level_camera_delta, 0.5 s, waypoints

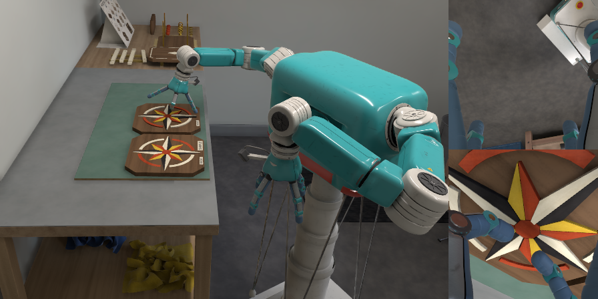R -168 729 1587, -28 96 0, -2 -1 -100, 27, tips 0 -20 111, 95 0 110, 0 20 111, -96 0 109. L 154 595 809, 0 100 0, -54 0 84, 126, tips 0 73 123, 73 0 123, 0 -73 123, -73 0 123. Base. Camera 793, 3 50 87, 100 -5 0

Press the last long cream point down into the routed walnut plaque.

R462469503502500542499t500499500i501500499m500500500r499500499 L500500500 B500500500
